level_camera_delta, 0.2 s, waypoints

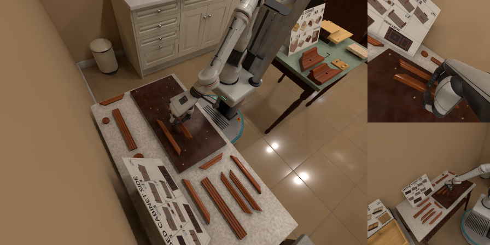R 35 797 479, -2 100 -1, -90 -2 -43, 0, tips 24 49 155, 26 77 157, 9 64 89, -14 61 80, -31 59 73. Base. Camera 873, 6 86 51, 100 -7 0

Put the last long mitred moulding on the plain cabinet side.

R559503519501500498499t502510495i502490494m500500501r500500500l501500500
